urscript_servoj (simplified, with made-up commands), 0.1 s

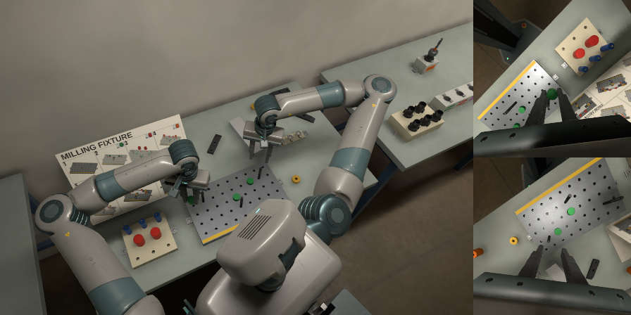R joints 118 72 -114 137 -82 86 -61, 402 -352 157, -1 0 -100, 82 57 0, 47. L joints 88 8 -80 116 93 -100 58, 426 -58 158, -1 1 -100, 77 64 0, 27. Torso joints 706. Base. Camera -5 166 1136, 39 -39 -83, -66 -75 4
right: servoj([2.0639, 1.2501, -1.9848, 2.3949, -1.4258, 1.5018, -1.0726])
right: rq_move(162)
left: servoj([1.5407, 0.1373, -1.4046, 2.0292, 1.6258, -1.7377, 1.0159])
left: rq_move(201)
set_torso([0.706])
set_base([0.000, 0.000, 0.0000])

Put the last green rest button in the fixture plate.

right: servoj([2.0641, 1.2501, -1.9844, 2.3953, -1.4252, 1.5010, -1.0724])
left: servoj([1.5327, -0.0223, -1.4333, 1.8542, 1.5665, -1.7135, 0.9246])
left: rq_move(254)
set_base([0.000, 0.000, 0.0002])
